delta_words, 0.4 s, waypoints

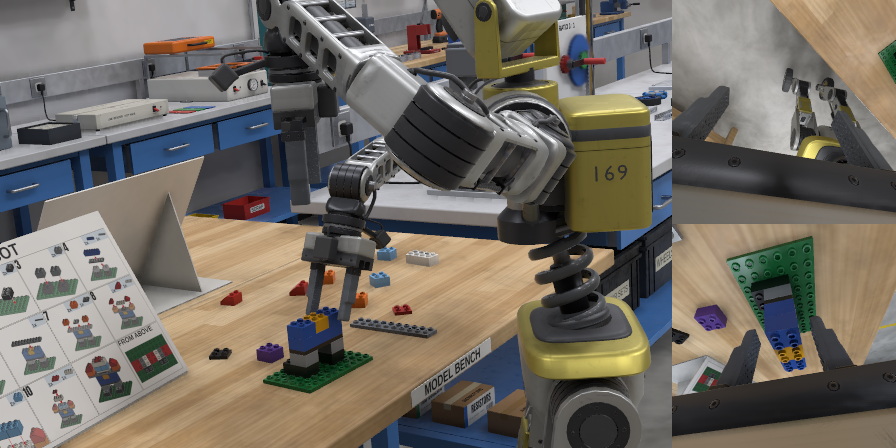R -58 538 1698, -25 91 -32, 79 0 -62, 54. L -56 248 1278, 0 100 0, 9 0 100, 110. Base. Camera 628, -2 23 97, 100 8 0

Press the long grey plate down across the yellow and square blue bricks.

R right 1 up 37 away 5 tipaway 1 cw 5 tipright 1 L right 0 B500500500
